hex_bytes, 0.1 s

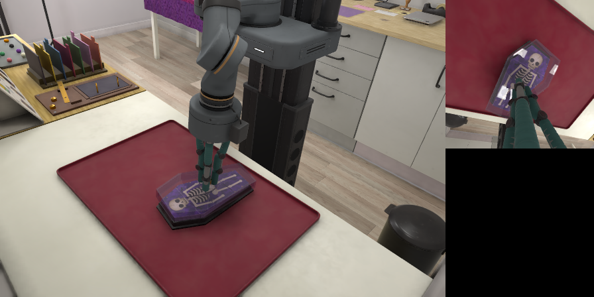R -14 517 576, -7 100 0, -93 -6 -36, 18. Camera 585, 2 60 80, 100 -4 0

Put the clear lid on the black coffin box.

8037F681E800800800F00
